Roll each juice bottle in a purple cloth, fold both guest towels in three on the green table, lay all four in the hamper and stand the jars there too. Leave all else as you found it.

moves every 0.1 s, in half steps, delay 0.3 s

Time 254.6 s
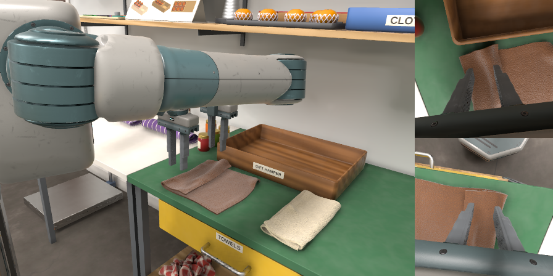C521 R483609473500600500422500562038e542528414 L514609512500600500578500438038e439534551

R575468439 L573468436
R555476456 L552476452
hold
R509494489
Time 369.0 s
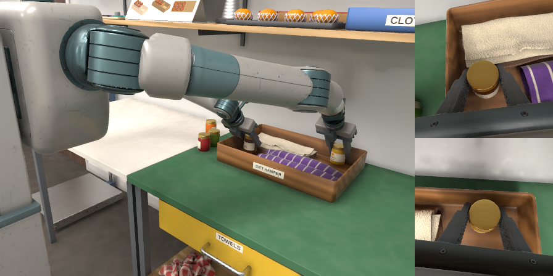C521 R632621532540582541571500430051e560538436 L550621555546571553575500434051e441548543

hold
hold
R496498498500500500510 L497502499500500500510
R496496498 L497500499500500500509
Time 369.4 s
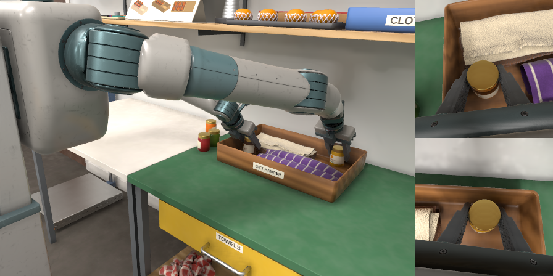C521 R632622532540582541571501430051e560539436 L550622555547571553575500434051e441548543

hold
R494494499500500500505 L497494499500500500503
hold
R493490497e497494509 L494492499
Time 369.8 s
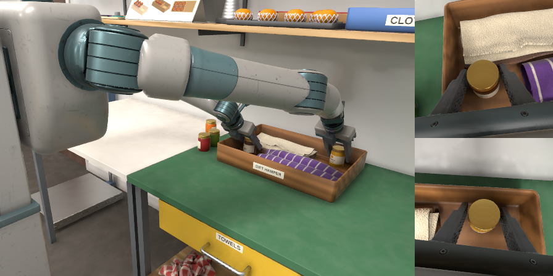C521 R632622532540582541571501429061e560539436 L551623555546571553575500434060e441549542

R489468491 L486470490
R480442482499500498503 L479444480
R476424475 L476424475
R471416476 L476420475500500500503
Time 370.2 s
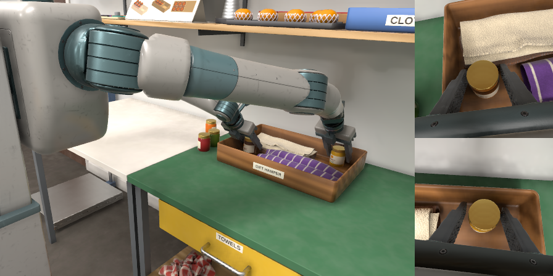C521 R631622532540582541571501430066e560537436 L550622554546571553575500434063e441548543

R471418476 L477422477
R474424479 L479428480
R480444485 L485448486
hold
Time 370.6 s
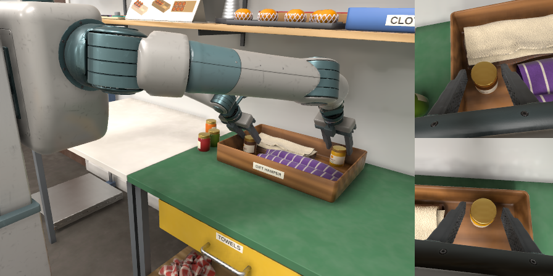C521 R628611529541582541571500429069e565528427 L547611551547571553575500434066e439541547

L493486497
hold
hold
L497498499
